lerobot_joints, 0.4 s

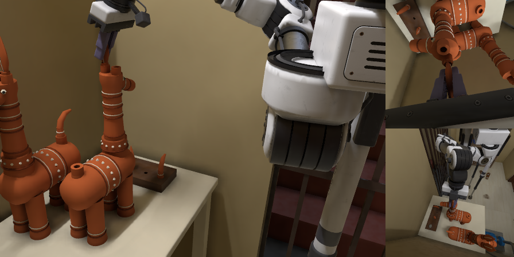R joints 91 107 -68 106 100 -86 33, 686 -262 453, 39 -8 -92, 21 98 0, 11. Torso joints 591. Base. Camera 313 465 630, 18 -89 -42, -98 -22 5
{"j1.pos": 90.6, "j2.pos": 106.7, "j3.pos": -67.8, "j4.pos": 105.9, "j5.pos": 100.3, "j6.pos": -86.1, "j7.pos": 32.6, "grip.pos": 10, "t1.pos": 591.5, "forward.pos": 0.0, "left.pos": 0.0, "turn_left.pos": 0.0}

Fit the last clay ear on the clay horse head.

{"j1.pos": 91.2, "j2.pos": 106.7, "j3.pos": -67.2, "j4.pos": 106.4, "j5.pos": 100.6, "j6.pos": -86.4, "j7.pos": 32.6, "grip.pos": 25, "t1.pos": 591.6, "forward.pos": -0.1, "left.pos": 0.0, "turn_left.pos": 0.0}
